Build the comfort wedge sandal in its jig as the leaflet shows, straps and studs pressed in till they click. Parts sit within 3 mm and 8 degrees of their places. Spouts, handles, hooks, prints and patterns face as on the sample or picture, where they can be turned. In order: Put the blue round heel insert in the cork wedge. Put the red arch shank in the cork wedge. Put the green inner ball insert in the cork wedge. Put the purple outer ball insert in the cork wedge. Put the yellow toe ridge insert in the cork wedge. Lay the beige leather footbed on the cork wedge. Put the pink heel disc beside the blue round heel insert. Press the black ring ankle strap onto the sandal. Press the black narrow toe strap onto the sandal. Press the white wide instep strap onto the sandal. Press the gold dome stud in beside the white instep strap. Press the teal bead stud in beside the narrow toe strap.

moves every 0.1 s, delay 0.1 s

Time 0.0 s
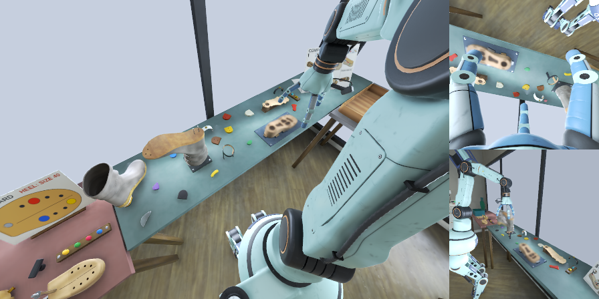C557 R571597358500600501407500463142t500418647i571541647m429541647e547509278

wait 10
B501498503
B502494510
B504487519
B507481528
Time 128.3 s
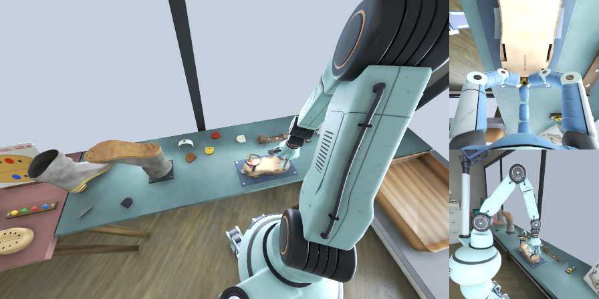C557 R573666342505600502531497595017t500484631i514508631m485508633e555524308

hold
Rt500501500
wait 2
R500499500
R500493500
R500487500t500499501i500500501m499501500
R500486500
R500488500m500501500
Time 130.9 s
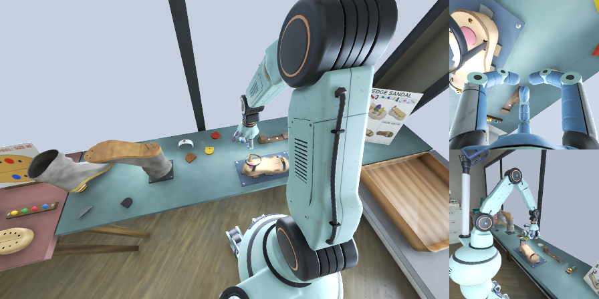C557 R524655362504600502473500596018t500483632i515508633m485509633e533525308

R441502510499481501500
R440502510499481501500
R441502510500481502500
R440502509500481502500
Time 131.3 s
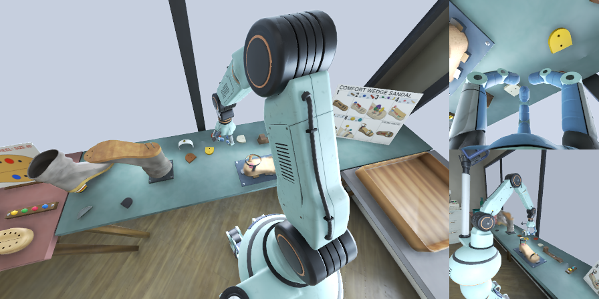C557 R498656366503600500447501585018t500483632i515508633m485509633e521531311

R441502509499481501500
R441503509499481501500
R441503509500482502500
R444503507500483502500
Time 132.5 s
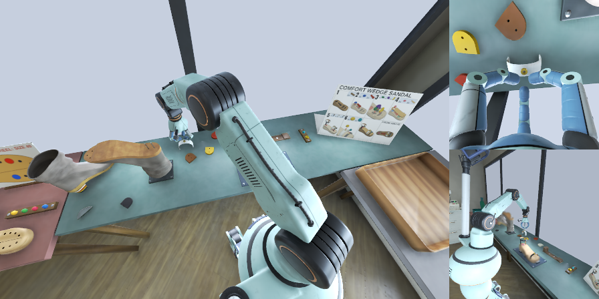C557 R444661373500600500409500542018t500483632i515508633m485509633e494556317

hold
R500501500
hold
hold
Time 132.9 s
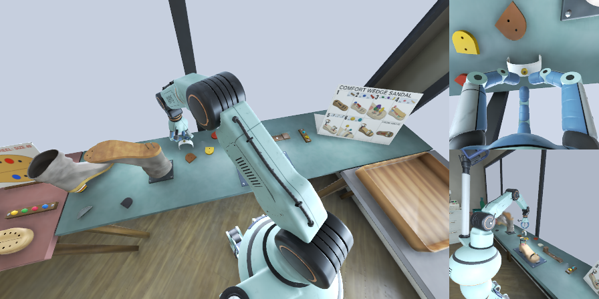C557 R444661373500600500409500542018t500483632i515508633m485509633e494556317

hold
R500503499500498500500
R500507498500495500500
R500512497500494501500
R499514498500495501500
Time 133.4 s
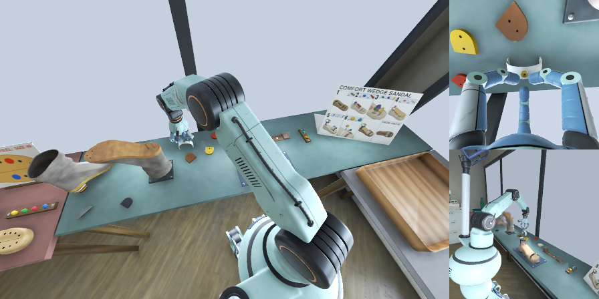C557 R444663373500600500407500538018t500483632i515508633m485509633e494557317

R500512499
R500508500
hold
hold
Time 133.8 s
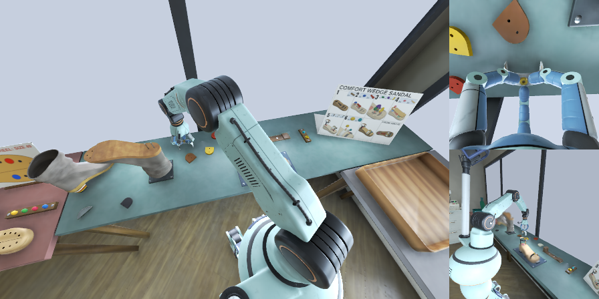C557 R444667373499600500406499535018t500483632i515508633m485509632e493559318

Rt500499500
Rm499500500
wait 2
Rt500505501i495497500m504498501
hold
R500501500t500505500m504498500
Rt500505500i495497500m504497500
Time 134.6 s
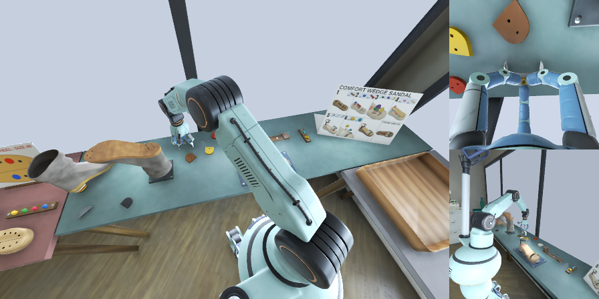C557 R444667373499600500406499535011t500486633i511506633m488507633e493559318

Rt500499500i500500499m504497500
Rt500500499i499499499m500500499
Rt500503497i495497496m504498496
Rm503498497
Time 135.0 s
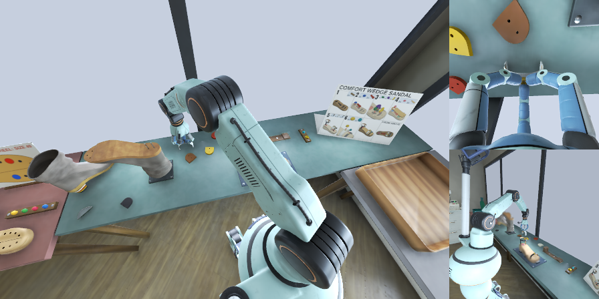C557 R444667372499600500406500535008t500487632i510506632m490506632e493559318

hold
hold
R501494500
R505487500
R519484499501503500500
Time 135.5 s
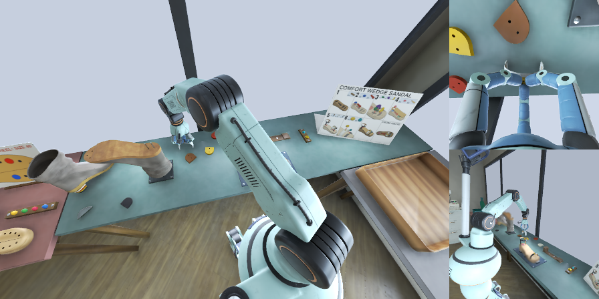C557 R445665372499600500406500535008t500487632i509506632m490506632e495557317

R534485497500507500500t500504498i495496496m505497497
R547487495500512500500
R554490493500516500500t500505497i494495495m506497496
R557491491500519500500t500506496i493495494m507496495
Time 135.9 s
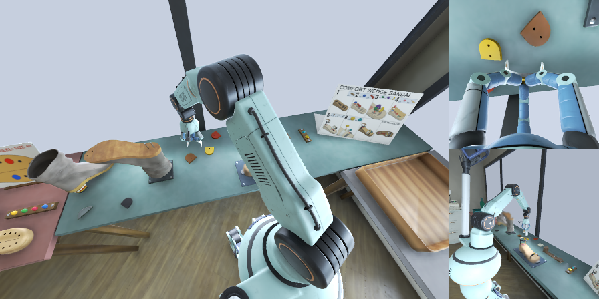C557 R460660371499600501412499547007t500488632i509506632m490506632e502547316

R556492491500521499500
R555492491499522499500t500507496i491494493m508495494
R555491491499522499500
R555491490500522499500t500508495i490493492m510495493
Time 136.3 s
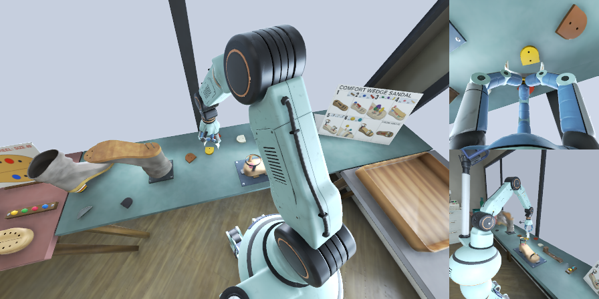C557 R485656367499600500431499572007t500488632i509506632m490506632e515535312

R555491490500522499500
R555491490500522499500t500509494i489492491m511494492
R555492490499522500500
R555493489499522500500
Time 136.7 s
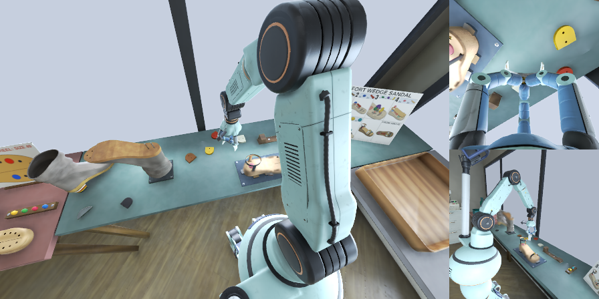C557 R509652362499600501458499591007t500488632i509506632m490506632e527526307

R555493489500522499500
R554494488500522499500
R554496486500522499500
R553499483500522499500
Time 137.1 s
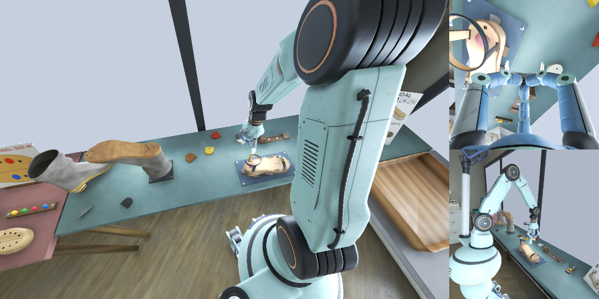C557 R533650357499600501491499600007t500488632i509506633m490506632e537520302

R551502480499520499500
R545507477500518499500
R537511475500515499500
R529512478500511499500
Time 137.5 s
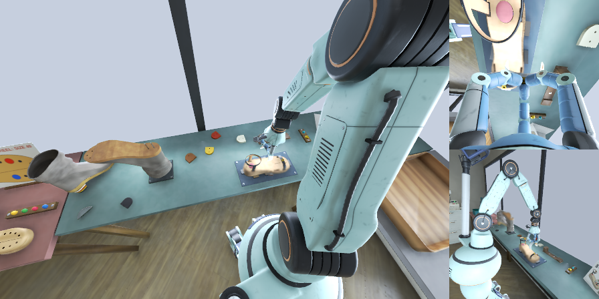C557 R554652348500600501520499598007t500488632i509506633m490506632e545517298

R521512483500508499500
R513510489500505500500
R507507494499502500500
R503504497
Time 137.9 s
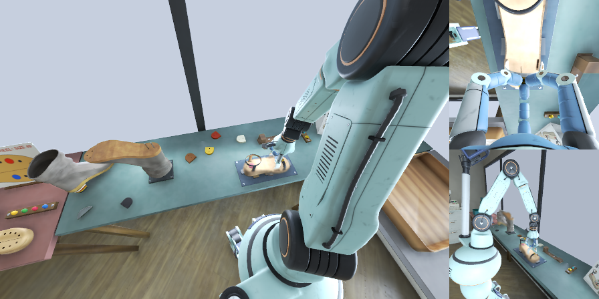C557 R562656341500600501531499595007t500488632i509506633m490506632e549518299

R500501499500500499500i489491490m511493491
hold
hold
hold
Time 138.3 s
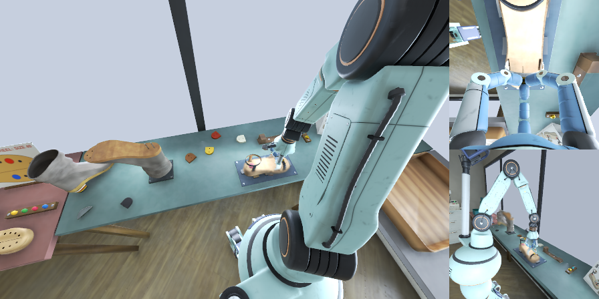C557 R563657341501600501531499595007t500488633i509506633m490506632e550518300

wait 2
R500502501499500500500
R500505501498499500500
R500506501498499499500
R500506500498499499500
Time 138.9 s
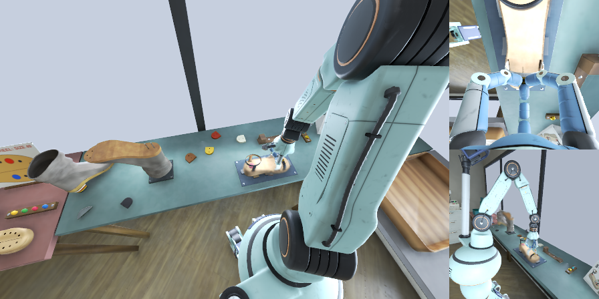C557 R563658341501600499530501595007t500488633i509506633m490506632e550519301

R500506500
R500505500
R500504500
R500504499
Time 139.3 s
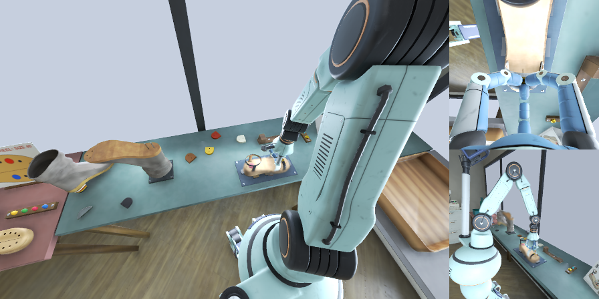C557 R563660341501600498530502596007t500488633i509506633m490506632e550521304

hold
R500501500
hold
hold
R500505500t500511492i487489488m513492489
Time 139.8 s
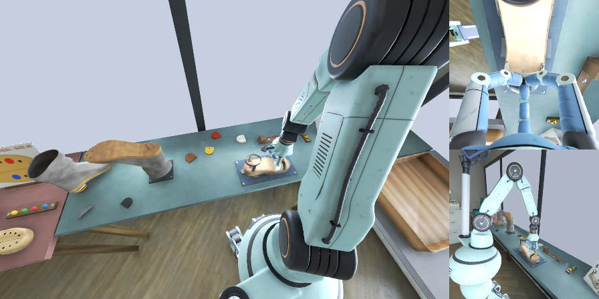C557 R563661341501600498530502596007t500488633i509506633m490506632e550521305

R500510500t500515488i482487482m518489483
R500511500t500516488i481486481m519489482
R500513499i480488481
R500514499
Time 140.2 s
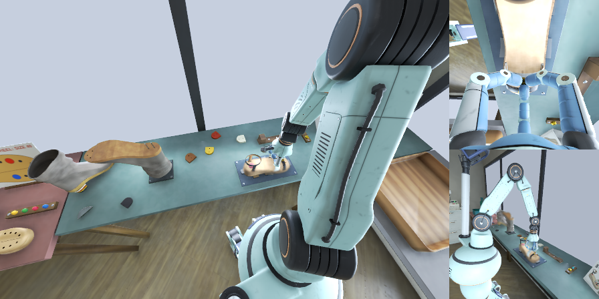C557 R563663341501600498529501596008t500488631i510506631m490506631e551522307

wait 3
R500513500
R500514500
hold
hold
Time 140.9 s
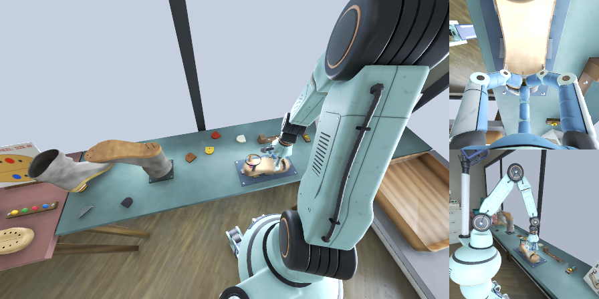C557 R563663341501600498529501596008t500488630i510506630m490507630e551522307

R500507500
R500502500
R500498500
R500495500
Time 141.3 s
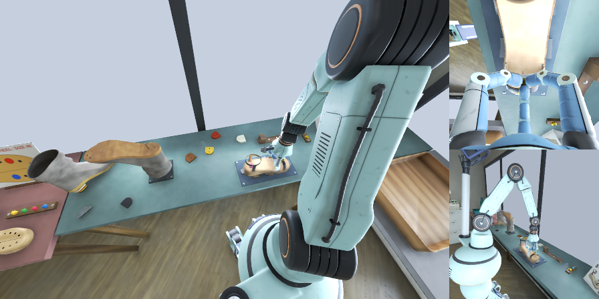C557 R563663341501600498529502596008t500488632i510506632m490506631e551522306

hold
hold
R500499500
hold
hold
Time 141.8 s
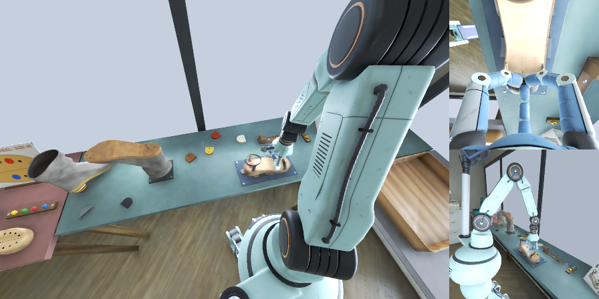C557 R563662341501600498530502596007t500488632i510506633m490506631e550521305

hold
R500502500t500508494i488493491m511493492
R500504500t500500499i499500500m501500500
Rt500498500i502501500m498501500
Rt500496500i504502500m496502500
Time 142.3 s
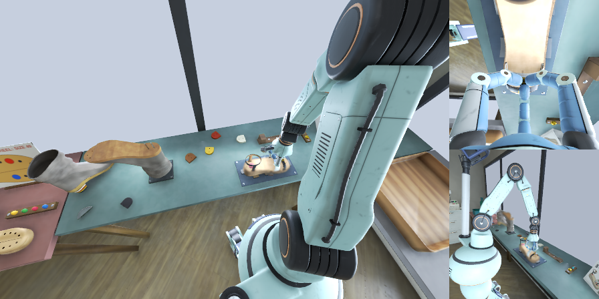C557 R563662341501600498529502596008t500488632i510506633m490506632e550522306

Rt500495500i505503500m496503500
R500500499m498502500
R500494499i503502500m499501500
R500487500
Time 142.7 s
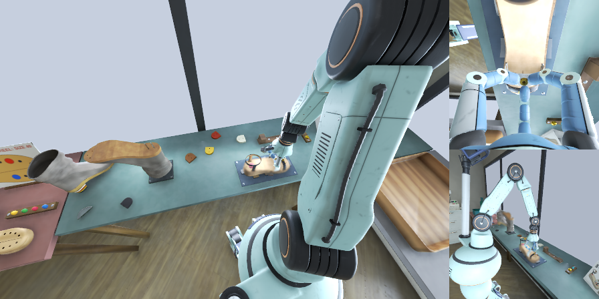C557 R563662341501600498530502596017t500483632i514508633m487509632e550522306

R500485500m499500501
R500488500
R500494500m499500501
Rm499500500
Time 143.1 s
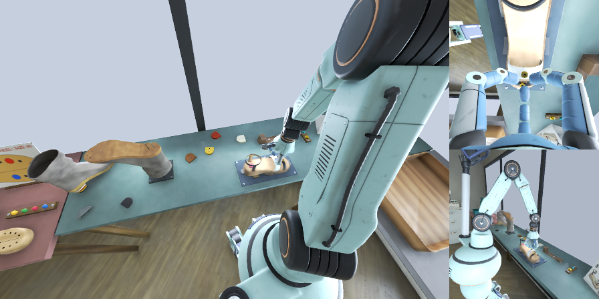C557 R563657341501600498529502596019t500482632i515509632m486509632e550519301

R500500500m499500500
hold
R500499500t500495500i505502500m495503500
R501494501
R503488503i504502500
R511487509
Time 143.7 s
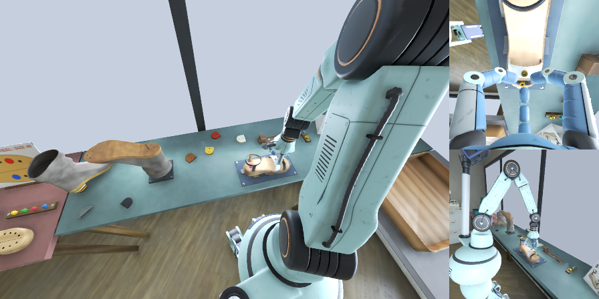C557 R563656341501600498529502596026t500479632i518510632m482511632e549518300

R520490516
R531498525
R539506531
R544511535501500500500
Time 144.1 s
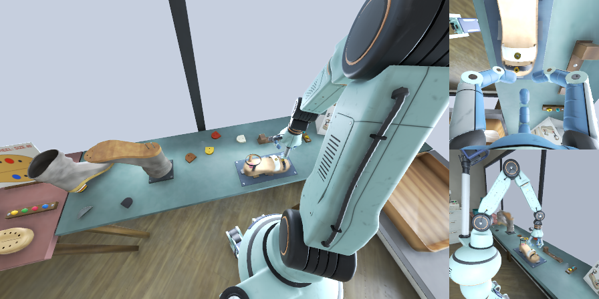C557 R571652348501600498529502596030t500477632i520511633m480512632e553519301

R546513536
R547514536501500500500
R547515537501501500500
R546516536
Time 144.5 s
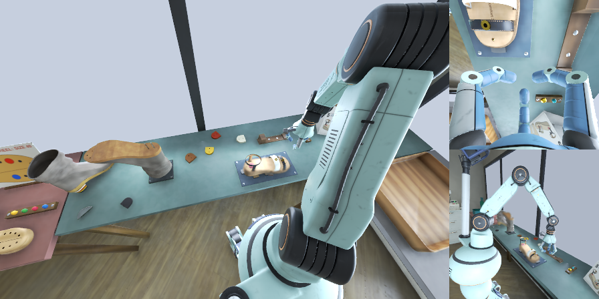C557 R591657363500600498530502596030t500477632i520511633m480512632e564529313

R545516535502500500500
R541516532
R535515528
R527515522
